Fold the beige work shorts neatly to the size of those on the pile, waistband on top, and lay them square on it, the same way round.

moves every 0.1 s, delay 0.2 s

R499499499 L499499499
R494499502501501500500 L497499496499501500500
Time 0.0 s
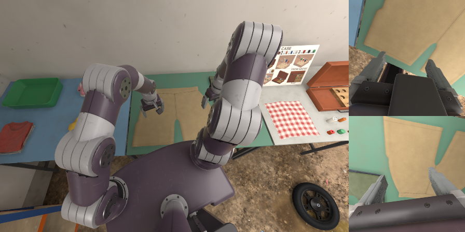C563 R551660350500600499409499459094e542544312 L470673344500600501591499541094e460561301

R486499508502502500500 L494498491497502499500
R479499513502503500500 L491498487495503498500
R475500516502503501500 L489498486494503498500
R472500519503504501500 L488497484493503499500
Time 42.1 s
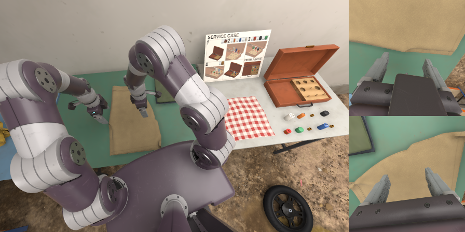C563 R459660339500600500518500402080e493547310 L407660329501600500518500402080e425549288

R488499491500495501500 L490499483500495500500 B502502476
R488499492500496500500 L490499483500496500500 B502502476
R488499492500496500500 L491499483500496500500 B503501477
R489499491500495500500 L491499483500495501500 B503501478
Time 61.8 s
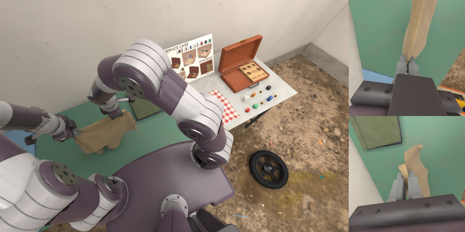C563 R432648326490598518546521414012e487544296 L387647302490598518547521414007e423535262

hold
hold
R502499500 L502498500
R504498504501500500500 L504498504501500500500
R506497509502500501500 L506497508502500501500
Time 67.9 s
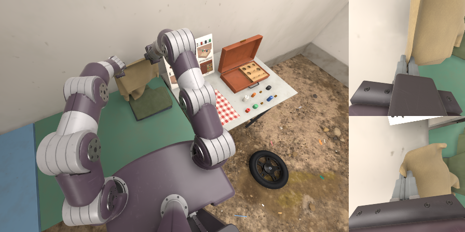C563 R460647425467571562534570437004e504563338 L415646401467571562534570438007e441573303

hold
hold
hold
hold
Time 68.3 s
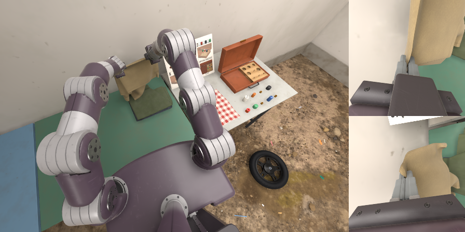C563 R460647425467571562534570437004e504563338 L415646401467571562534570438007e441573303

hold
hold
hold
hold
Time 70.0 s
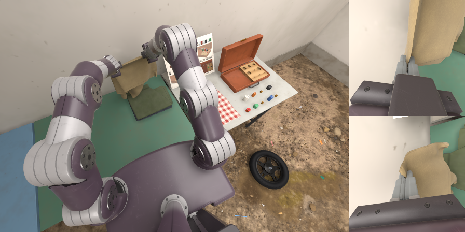C563 R457637419466569564533572439004e503556332 L412636395466568565532573440007e440566296

R497492482501500501500 L496491483
R499493481499500500500e501492491 L497492481499500500500
R499494480497500498500e499487493 L498493480497500499500
R500495479497500498500 L498494480497499498500
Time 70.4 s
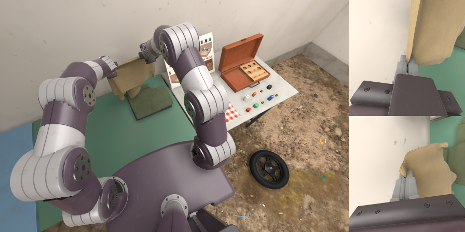C563 R456635413466568564532573440004e504553327 L411634389466568565532573440007e439561291

R501495477497500498500 L499494478497499498500
R502496475496500498500 L501495475496500498500
R503496474496500498500 L502494474496500499500
R504497473497500498500 L503496474496500499500
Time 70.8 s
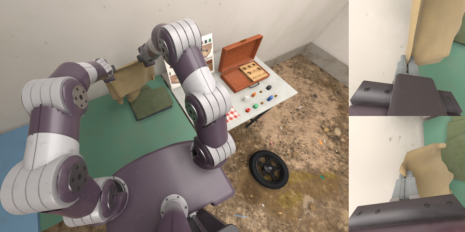C563 R456634404467572561534569436004e504547322 L411633380468572561534569436007e439555285

R505498473497500498500 L503497473496500498500
R505500473496500498500 L504498473496499498500
R507502473495500497500 L506501473495499498500
R509504472495500497500 L508503473495500498500
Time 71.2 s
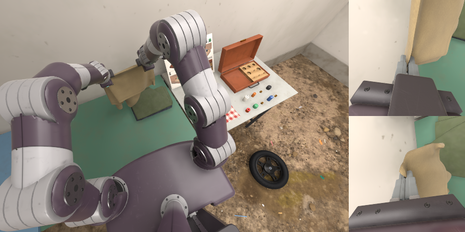C563 R458633392470577557536564432004e505541317 L413632367470577557536564432007e440549278

R511506471495500497500 L510504472495500498500
R513507470495500497500 L512505471495500498500
R513509470495500498500 L512506471495500498500
R512510471496500498500 L511508472495500498500
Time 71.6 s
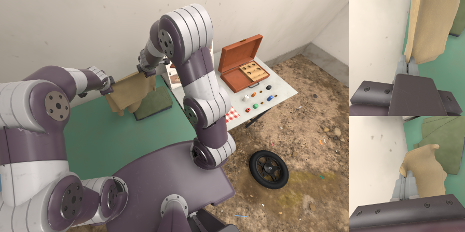C563 R462634382473581552539559429004e507537312 L417634357473581552538559429007e441544272

R509510474496500497500 L508509474495500498500
R505511477495500497500 L504509477495500497500
R498511482496500498500 L497508482496499498500
R492510486497500498500 L491509486497499499500
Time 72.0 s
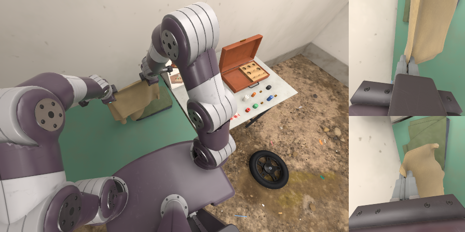C563 R465638371475585546540553425004e507535309 L420637347476585547540553425007e442542268

R487509488 L486508489498500499500
R482508490498500499500 L482508491498500499500
R479509493 L479508493
R477509495 L477508496499500500500
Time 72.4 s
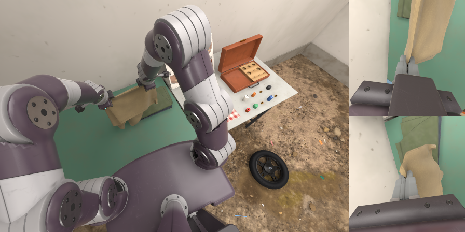C563 R458643366478587543541549423004e503537309 L413642342477587543541549423007e439541269

R476508496499500500500 L476508496499500500500
R475508497 L475507497499500500500
R476507497499499500500 L476506498
R478506498 L478505499
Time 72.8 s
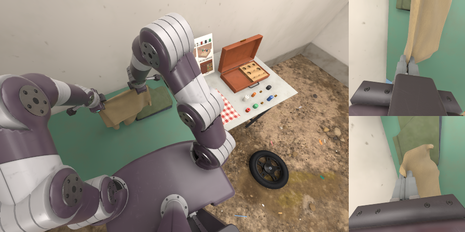C563 R448647365478588542541548422004e495542310 L402646340478588542541548422007e433542274

R479505499 L479503499
R480503499 L481502499
R482503500501500501500 L482502501501500501500
R482503501502500501500 L482501502502500501500
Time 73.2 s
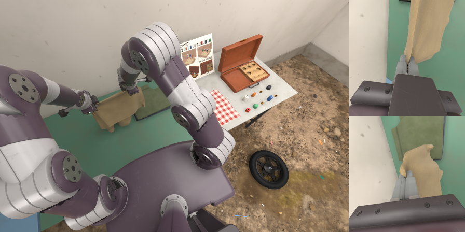C563 R439649365478588542542547423004e489546311 L394649340478588542541548422007e426542278

R483502501502500501500 L482500502502500501500
R484502501502500501500 L483501502502500501500
R484501502502500501500 L484501502
R485501502501500501500 L485500503501500501500
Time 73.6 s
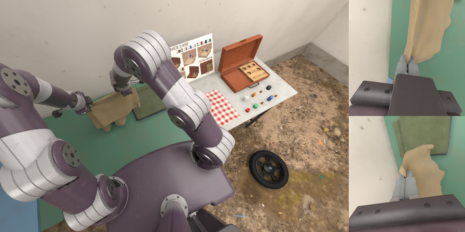C563 R430651366477587545541550424004e485550311 L385650341477586545541550424007e421543281

R487500503501500501500 L486499503502500501500
R488500503502500502500 L487499503
R489500502 L488499503501500501500
R491500502 L490499502
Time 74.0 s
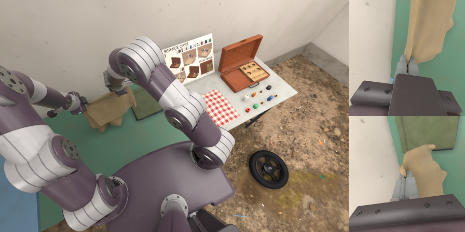C563 R424652367476585546540552425004e481554311 L379651343476585546540552425007e417545282

R495499501 L495498501
hold
hold
hold
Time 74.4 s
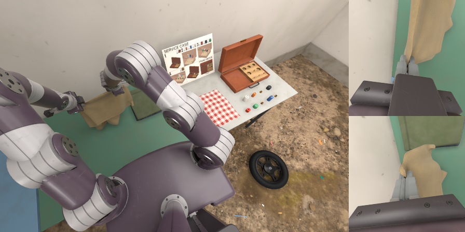C563 R422652368476585546540553425004e480556312 L376651343475585547540553425007e415546283

hold
hold
R502500499
hold
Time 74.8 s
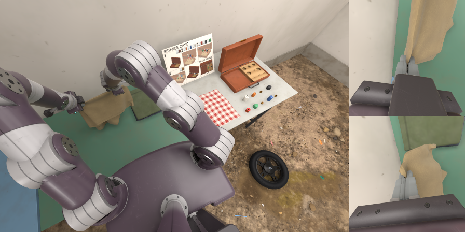C563 R421652368476585546540553425004e480556312 L376651344475585547540553425007e415546283

hold
hold
hold
hold
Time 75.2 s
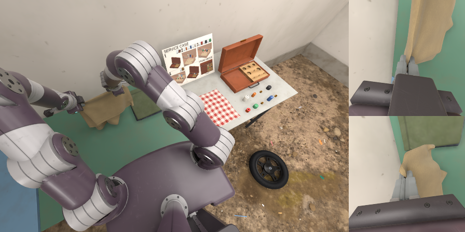C563 R422652368476585546540553425004e480556312 L376651343475585547540553425007e415546283

hold
hold
hold
hold
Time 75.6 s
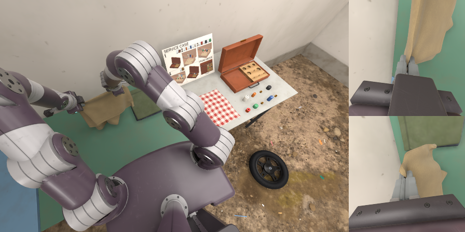C563 R422652368476585546540553425004e480556312 L376651343475585547540553425007e415546283

hold
hold
hold
hold
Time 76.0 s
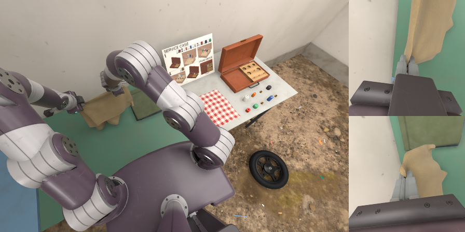C563 R422652368476585546540553425004e480556312 L376651343475585547540553425007e415546283

hold
R497499503501500501500 L497499502501500501500
R492500506502500501500 L492500506502500501500
R490502507502500501500 L489502507503499501500
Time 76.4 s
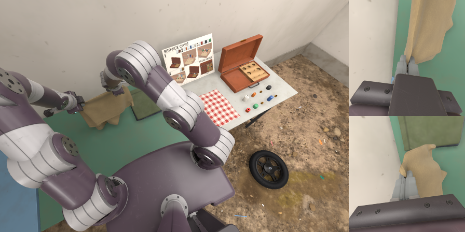C563 R421652368475585547540553425004e479556312 L375651344475585547539553425007e414546283

R489503506503500502500 L488503506503499501500
R489503504503500502500 L489503504503500502500
R491503502503499502500 L491503502503500502500
R494506497 L494505497
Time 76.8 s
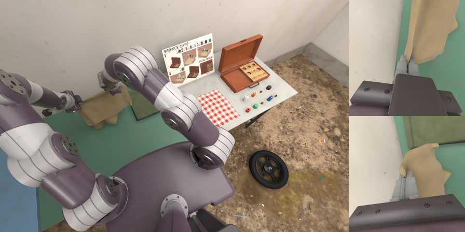C563 R415654371474583550539556427004e476561313 L370653347474582550539557427007e411549284

R496508493 L496507492
R497511489499501500500 L496510489499500500500
R497513486499500499500 L497512486
R497512485498500499500 L497511485498500499500
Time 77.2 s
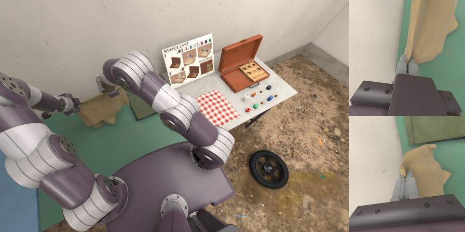C563 R413658368473582550539557428004e474564312 L367657344473582551539557428007e408552285

R498510484498500499500 L498510484498500499500
R501508482497500499500 L501508482497500499500
R504507480496500498500 L503506480496500498500
R505506479496500498500 L505505479496500498500
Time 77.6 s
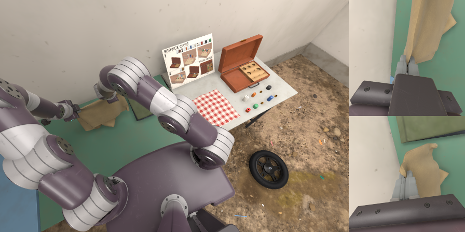C563 R412664361475585547540553425004e471566310 L366663336475585547540553426007e405554283

R506505478496500498500 L506505478496500499500
R507505478496500498500 L507505478496500499500
R508506478496500498500 L508505478497500498500
R507507479497500498500 L508506479497500498500
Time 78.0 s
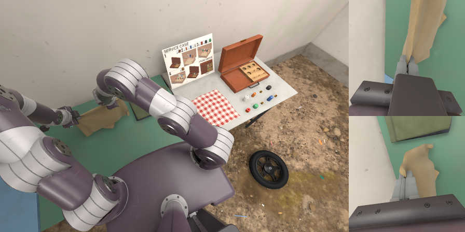C563 R413666352477588543541548423004e470565307 L368665328477587543541549423007e404552281

R507507480497500498500 L507507480496500498500
R507508481496500499500 L507507481496500498500
R507509482496500499500 L507507482497500498500
R507508483497500498500 L507508483497500499500
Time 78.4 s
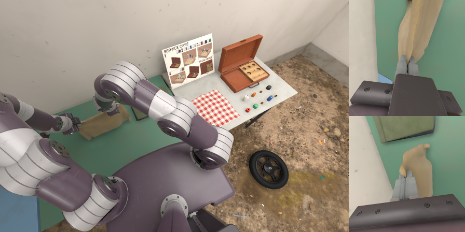C563 R416670344480590538543543421004e470564304 L370669320480590538542543421007e403552279

R507508483497500498500 L507509484497500499500
R507509484497500499500 L507508484497500498500
R506509485497500499500 L507508484497500498500
R506508486497499499500 L506508486497500499500
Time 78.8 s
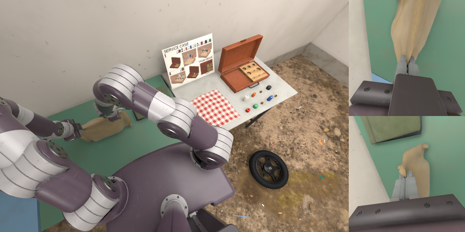C563 R419674336482592534543538419004e469564302 L373673312483592534544538419007e401554278

R507509487497499499500 L507508487497500499500
R507508488498500499500 L507507489497500499500
R506507489498500499500 L506507489
R505506491498500499500 L505506490498500499500
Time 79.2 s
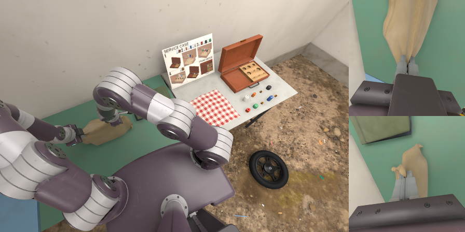C563 R421678331484594531545535417004e468565300 L375677307484594530544534417007e399555277

R505506492498500499500 L505505492
R504503495
L502500498
R502499499
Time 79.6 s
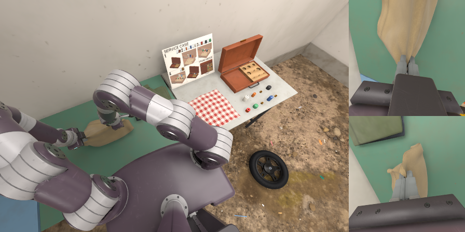C563 R422680328485595529545532417004e467566300 L376679304485594529545533417007e398557277

hold
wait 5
R502498500 L502497500
R502490501 L502489501
R502481503501500500500 L502481503
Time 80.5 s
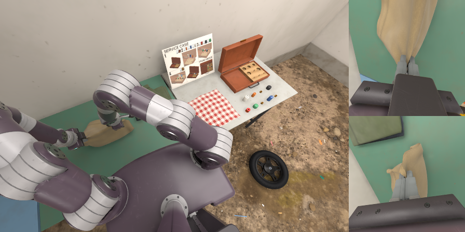C563 R422680328485595528545532417004e467566299 L376679304485594529545533417007e398557277

R503475505 L503476504501500501500
R504474506502500501500 L504474506502500501500
R505473508 L504473509502500501500
R505472511502501501500 L504473511
